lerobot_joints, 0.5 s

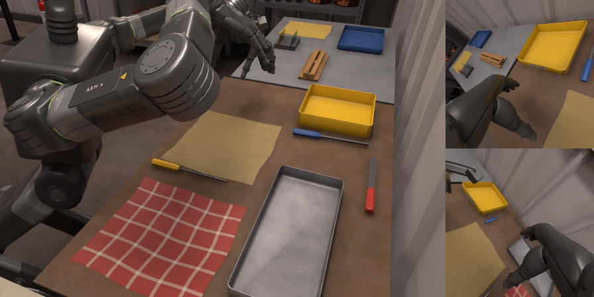R joints 124 24 -74 108 -96 104 -98, 436 -33 290, 0 0 -100, 100 0 0, 96, tips 15 -12 123, 21 106 124, 4 106 125, -13 107 122, -28 104 102. L joints 102 49 -77 108 67 -101 87, 523 240 143, -8 -11 -99, -83 -54 13, 96, tips 15 12 123, 21 -106 124, 4 -106 125, -13 -107 122, -28 -104 102. Torso joints 200. Base. Camera 373 -801 607, 3 81 -59, 100 -4 0
{"right_j1.pos": 123.8, "right_j2.pos": 23.7, "right_j3.pos": -74.0, "right_j4.pos": 107.9, "right_j5.pos": -96.3, "right_j6.pos": 104.0, "right_j7.pos": -98.0, "right_grip.pos": 100, "right_thumb_x.pos": 14.9, "right_thumb_y.pos": -12.0, "right_thumb_z.pos": 123.1, "right_index_x.pos": 21.1, "right_index_y.pos": 105.6, "right_index_z.pos": 124.2, "right_middle_x.pos": 3.9, "right_middle_y.pos": 106.3, "right_middle_z.pos": 125.3, "right_ring_x.pos": -12.5, "right_ring_y.pos": 106.7, "right_ring_z.pos": 121.6, "right_little_x.pos": -28.1, "right_little_y.pos": 104.4, "right_little_z.pos": 102.2, "left_j1.pos": 102.0, "left_j2.pos": 49.5, "left_j3.pos": -77.3, "left_j4.pos": 107.8, "left_j5.pos": 67.2, "left_j6.pos": -101.2, "left_j7.pos": 87.0, "left_grip.pos": 100, "left_thumb_x.pos": 15.0, "left_thumb_y.pos": 12.0, "left_thumb_z.pos": 123.1, "left_index_x.pos": 21.1, "left_index_y.pos": -105.7, "left_index_z.pos": 124.2, "left_middle_x.pos": 4.0, "left_middle_y.pos": -106.2, "left_middle_z.pos": 125.3, "left_ring_x.pos": -12.6, "left_ring_y.pos": -106.9, "left_ring_z.pos": 121.5, "left_little_x.pos": -28.1, "left_little_y.pos": -104.4, "left_little_z.pos": 102.2, "t1.pos": 200.2, "forward.pos": 0.0, "left.pos": 0.0, "turn_left.pos": 0.0}

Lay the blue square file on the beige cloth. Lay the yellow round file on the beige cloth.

{"right_j1.pos": 123.8, "right_j2.pos": 23.7, "right_j3.pos": -74.0, "right_j4.pos": 107.9, "right_j5.pos": -96.3, "right_j6.pos": 104.0, "right_j7.pos": -97.9, "right_grip.pos": 100, "right_thumb_x.pos": 14.9, "right_thumb_y.pos": -12.0, "right_thumb_z.pos": 123.1, "right_index_x.pos": 21.1, "right_index_y.pos": 105.6, "right_index_z.pos": 124.3, "right_middle_x.pos": 3.9, "right_middle_y.pos": 106.3, "right_middle_z.pos": 125.3, "right_ring_x.pos": -12.6, "right_ring_y.pos": 106.7, "right_ring_z.pos": 121.6, "right_little_x.pos": -28.2, "right_little_y.pos": 104.3, "right_little_z.pos": 102.2, "left_j1.pos": 112.7, "left_j2.pos": 40.1, "left_j3.pos": -91.3, "left_j4.pos": 107.6, "left_j5.pos": 60.3, "left_j6.pos": -103.8, "left_j7.pos": 96.3, "left_grip.pos": 100, "left_thumb_x.pos": 15.0, "left_thumb_y.pos": 12.0, "left_thumb_z.pos": 123.1, "left_index_x.pos": 21.1, "left_index_y.pos": -105.7, "left_index_z.pos": 124.2, "left_middle_x.pos": 4.0, "left_middle_y.pos": -106.2, "left_middle_z.pos": 125.3, "left_ring_x.pos": -12.6, "left_ring_y.pos": -106.9, "left_ring_z.pos": 121.5, "left_little_x.pos": -28.1, "left_little_y.pos": -104.4, "left_little_z.pos": 102.2, "t1.pos": 200.7, "forward.pos": 0.2, "left.pos": 0.0, "turn_left.pos": 0.0}
